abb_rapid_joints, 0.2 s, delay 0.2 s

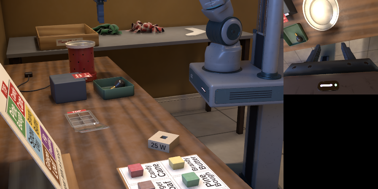R joints -21 26 -47 89 19 74 145, 553 -114 247, -1 0 -100, 10 -99 0, 60. Torso joints 432. Camera 530 1412 421, -9 -94 -32, -99 10 -2
MoveAbsJ [-20.7,25.5,-46.9,89.1,19.2,74.1,145.3], vmax, fine, tool0;
g_MoveTo 59.9;
Set_torso [432.0];

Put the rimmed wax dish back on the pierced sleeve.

Stop;
